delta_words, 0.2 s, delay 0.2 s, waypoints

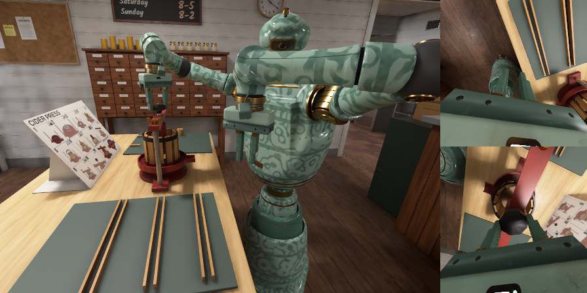R -237 154 829, 0 100 1, -73 0 -68, 53. L 69 214 490, 0 100 0, -89 0 46, 22. Base. Camera 442, 1 36 93, 100 -2 0

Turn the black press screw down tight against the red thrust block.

R right 1 tipaway 0 open 20 L right 1 tipaway 0 B500500500
